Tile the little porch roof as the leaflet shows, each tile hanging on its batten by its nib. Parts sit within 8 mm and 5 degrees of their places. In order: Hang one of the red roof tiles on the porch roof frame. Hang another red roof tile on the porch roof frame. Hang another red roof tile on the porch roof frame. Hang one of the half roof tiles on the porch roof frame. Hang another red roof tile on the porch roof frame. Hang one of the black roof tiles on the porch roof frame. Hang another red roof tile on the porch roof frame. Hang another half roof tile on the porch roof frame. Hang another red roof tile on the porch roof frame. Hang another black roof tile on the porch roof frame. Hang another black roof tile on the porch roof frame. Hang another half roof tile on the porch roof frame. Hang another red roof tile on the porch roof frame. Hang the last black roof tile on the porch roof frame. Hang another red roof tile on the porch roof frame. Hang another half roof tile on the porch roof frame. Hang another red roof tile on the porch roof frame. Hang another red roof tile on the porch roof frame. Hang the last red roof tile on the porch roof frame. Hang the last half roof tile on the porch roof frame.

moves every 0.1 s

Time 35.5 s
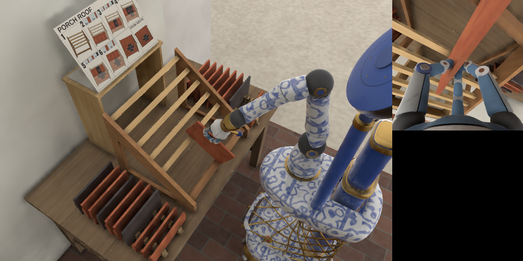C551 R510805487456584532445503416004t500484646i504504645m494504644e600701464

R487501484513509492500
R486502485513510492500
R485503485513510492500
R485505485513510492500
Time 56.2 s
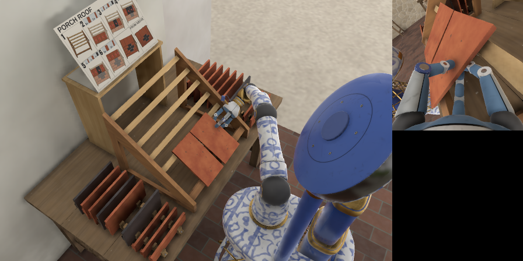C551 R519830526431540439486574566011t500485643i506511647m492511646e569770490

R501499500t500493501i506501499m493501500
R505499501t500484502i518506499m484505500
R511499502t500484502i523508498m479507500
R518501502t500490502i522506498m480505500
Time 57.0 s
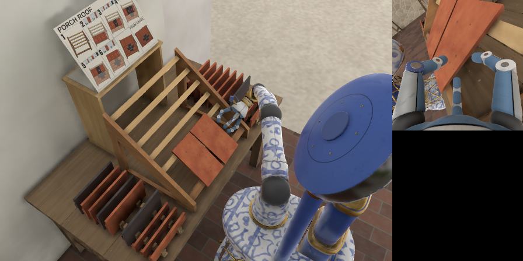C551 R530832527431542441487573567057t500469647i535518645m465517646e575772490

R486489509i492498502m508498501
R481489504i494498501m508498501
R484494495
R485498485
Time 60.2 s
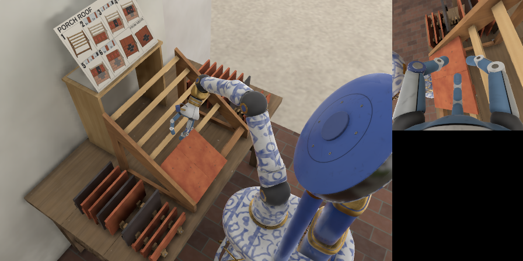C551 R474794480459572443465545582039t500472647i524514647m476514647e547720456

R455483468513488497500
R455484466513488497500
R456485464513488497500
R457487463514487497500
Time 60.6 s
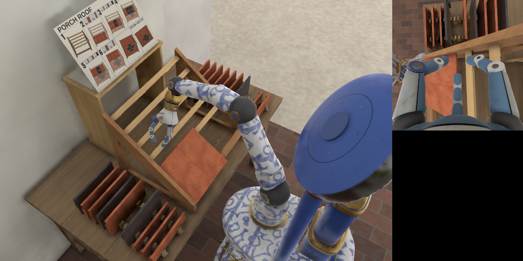C551 R458788468471582451453533582040t500472647i524514647m476514647e536719448

R458490462514487497500
R459494460514487497500
R460501459514488497500
R462510459513488497500
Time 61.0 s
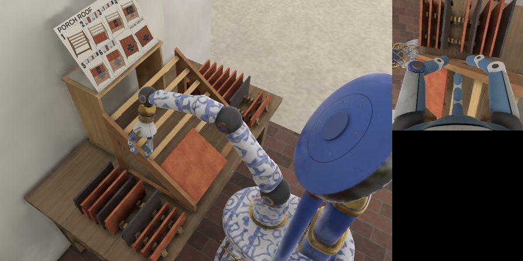C551 R439785449485593466438518576040t500472647i524514647m476514647e523722439

R465519460513488497500
R468527461512489497500
R470532462511490498500
R472536464511490498500
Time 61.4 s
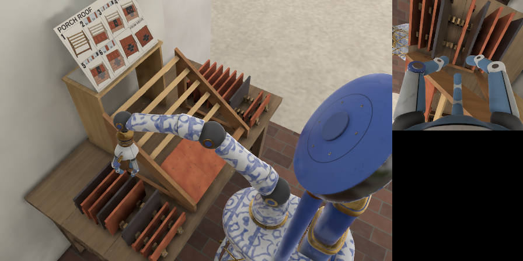C551 R425796433494598481426508567040t500472647i524514647m476514647e508731429

R475538465511490498500
R476539466510491498500
R479539469509492498500
R484537476507493499500
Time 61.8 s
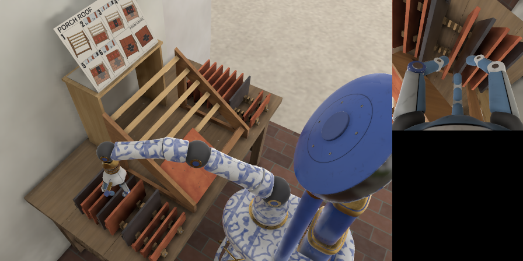C551 R415812419499600496418502557040t500472647i524514647m476514647e497744418

R490532483505495500500
R494524490
R497516495501499500500
R499508499
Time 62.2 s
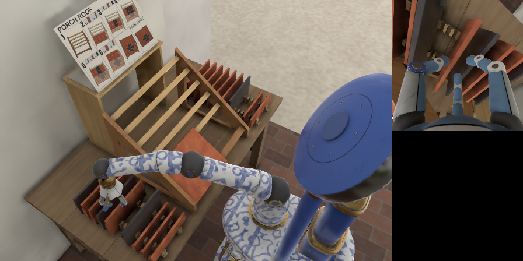C551 R412823414500600500415500553040t500472647i524514647m476514647e493751414

hold
hold
hold
R500510499t500504500i496498500m504498500
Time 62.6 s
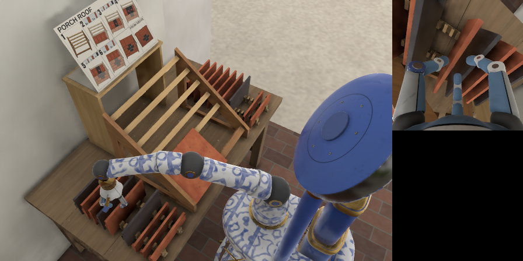C551 R412824414500600500415500553039t500472647i524514647m476514647e493752414

R500521499t500505500m505497500
R500523499t500505500i495498500
R500518500t500505500i495498500m505497500
R500510500t500505500i496497500m505497500
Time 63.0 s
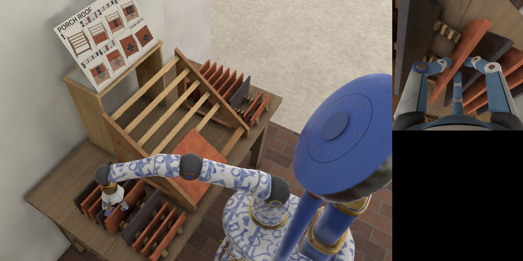C551 R412833414500600500415500553026t500479647i518511647m482510647e492754414

R500504500t500505500i496497500m505497500
R500501500t500505500i495497500m505497500
Rt500505500i495497500m505497500
Rt500499500i495497500m505497500
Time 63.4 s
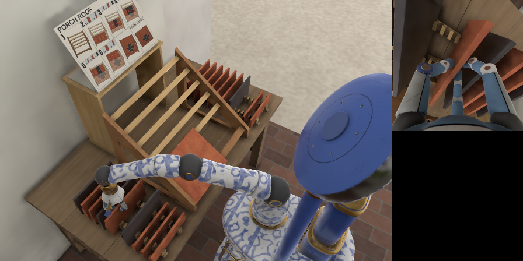C551 R412833414500600500415500553016t500483647i514508647m487508647e491755414

Ri495497500m500499500
Ri494497499m499500499
Ri494497499
Ri494496499
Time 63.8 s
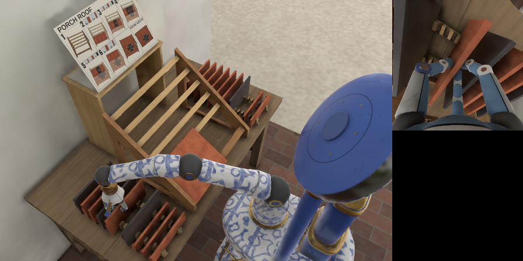C551 R412833414500600500415500553013t500481647i508506647m487507647e491755414

hold
Rt500507497i493495495m507496496
Rt500519491i480487484m522487486
Rt500528483i470481471m531482474
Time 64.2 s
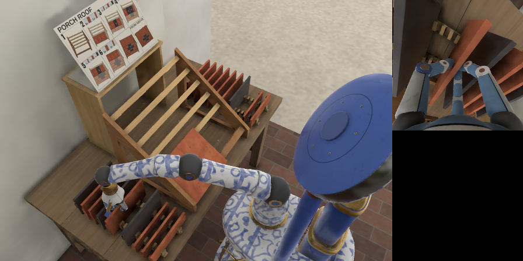C551 R412834414500600500415500553005t500483646i504505645m493505644e491755414

Rt500530481i469479468m530482472
hold
Ri469480468m529482473
hold
hold
R501498501
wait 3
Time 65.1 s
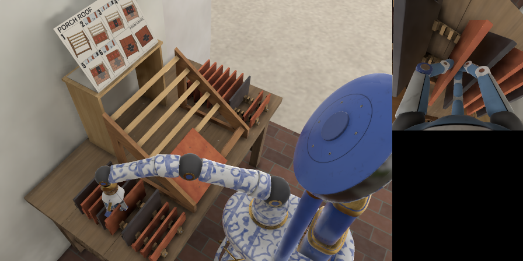C551 R412834414500600500415500553004t500484646i504505645m494505643e491755414

R501490501493500505500
R502483502486500509500
R502479503483500511500
R502483502484500510500
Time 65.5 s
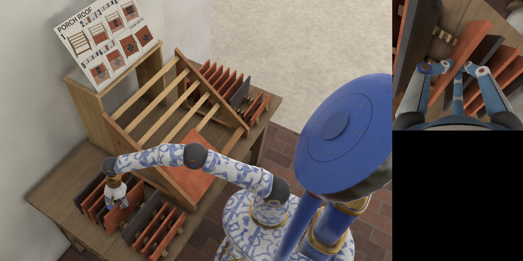C551 R412829414490598485415500553004t500484646i503505645m494505643e496746422

R501484502484500510500
R502479502484500510500
R502470502487500508500
R502462502490500506500
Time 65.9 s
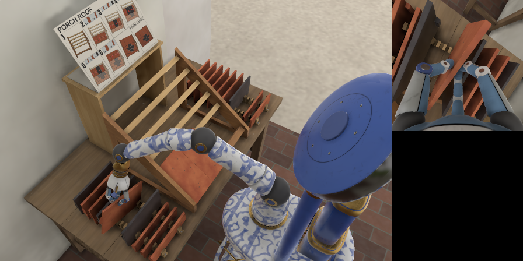C551 R412821414477591465415499553004t500484646i503505645m494505643e504739433

R505453502492501505500
R509447504493502504500
R515445506495504503500
R519447508497506502500
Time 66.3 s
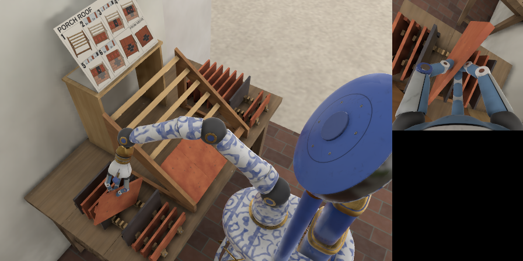C551 R415800416470585457417499556004t500484646i503505645m494505643e513729436

R524450509498507501500
R528452511499508500500
R533456514500510499500
R537460516500512499500
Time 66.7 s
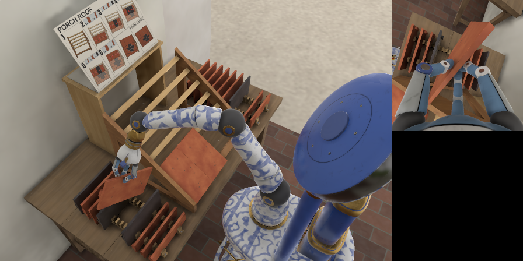C551 R426781420464584460425499566004t500484646i503505645m493505643e528715433

R541465518500513499500
R544471520499514499500
R546480522499515499500
R548489524500516499500
